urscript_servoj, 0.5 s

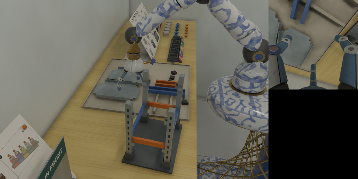R joints 3 41 14 89 -14 52 -70, 572 55 104, -1 -3 -100, 6 100 -3, 129, tips 0 -72 147, 63 36 147, -63 36 147. Torso joints 589. Base. Camera 367 1050 749, 17 -82 -55, -98 -20 0
servoj([0.0486, 0.7134, 0.2452, 1.5594, -0.2389, 0.9121, -1.2232])
rq_move(23)
set_thumb([0.000, -0.072, 0.147])
set_index([0.063, 0.036, 0.147])
set_middle([-0.063, 0.036, 0.147])
set_torso([0.589])
set_base([0.000, 0.000, 0.0000])

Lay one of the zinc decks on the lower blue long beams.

servoj([0.0967, 1.0719, 0.2536, 0.9855, -0.2512, 1.1103, -1.4133])
rq_move(7)
set_thumb([0.000, -0.077, 0.147])
set_index([0.067, 0.038, 0.146])
set_middle([-0.067, 0.039, 0.147])
